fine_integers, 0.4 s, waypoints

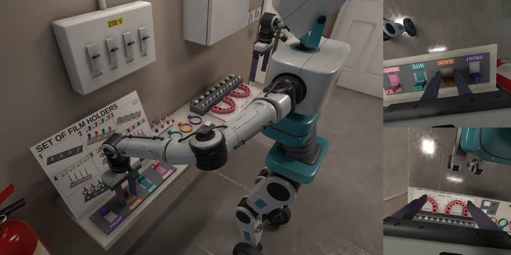R 290 -200 222, 0 0 -100, 0 100 0, 128. L 390 623 23, 0 0 -100, 0 100 0, 40. Base. Camera -111 930 795, 45 -63 -63, -81 -59 2
28977,-20001,22207,11,-31412,-7,12800,38987,62292,2284,38,31382,-59,4044,0,0,0

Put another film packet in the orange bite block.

28960,-20025,22242,7,-31415,-8,12800,38984,62293,2284,39,31357,-67,5544,-22,0,-1
